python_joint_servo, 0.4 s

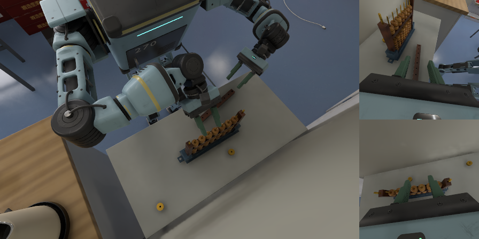R joints 120 19 -89 117 -130 95 94, 517 -21 1033, 70 2 -71, 3 -100 0, 46. L joints 35 56 -7 131 -80 68 -39, 389 192 969, 15 -82 -56, -99 -17 -2, 46. Torso joints 418. Base. Camera 649 -208 1595, -34 19 -92, 51 86 -1
right.servo_j([2.090, 0.337, -1.550, 2.046, -2.267, 1.653, 1.640])
right.gripper.move(0.046)
left.servo_j([0.617, 0.983, -0.128, 2.278, -1.394, 1.195, -0.689])
left.gripper.move(0.046)
torso.move(0.418)
base.move(0.000, 0.000, 0.000)

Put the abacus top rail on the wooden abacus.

right.servo_j([2.060, 0.609, -1.549, 2.078, -2.271, 1.483, 1.451])
left.servo_j([0.805, 0.846, -0.480, 2.279, -1.800, 1.303, -0.456])
torso.move(0.416)
base.move(0.000, 0.000, 0.001)
